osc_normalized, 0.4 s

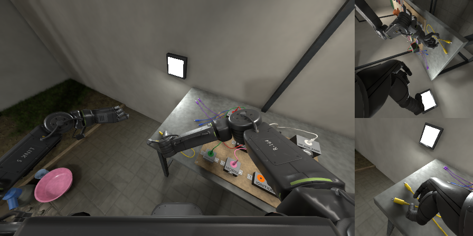R 463 88 18, 10 36 -93, 97 -26 0, 7, tips 14 25 90, 15 54 91, 5 36 63, -8 34 56, -18 33 50. L 493 261 221, 86 -13 -50, 15 99 0, 32, tips 12 -9 91, 13 -70 92, 5 -37 62, -8 -34 56, -18 -33 49. Base. Head 0 50. Camera 130 2 621, 64 0 -77, 0 -100 0

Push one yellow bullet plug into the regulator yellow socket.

[0.040, 0.113, -0.086, 0.195, -0.029, 0.196, 0.82, 0.000, 0.000, 0.000, 0.000, 0.000, 0.000, 0.000, 0.000, 0.000, 0.000, 0.000, 0.000, 0.000, 0.000, 0.000, 0.000, 0.000, 0.000, 0.000, 0.000, 0.000, 0.20, 0.000, 0.000, 0.000, 0.000, 0.000, 0.000, 0.000, 0.000, 0.000, 0.000, 0.000, 0.000, 0.000, 0.000, 0.000, 0.000, 0.000, 0.000, 0.000, 0.000]
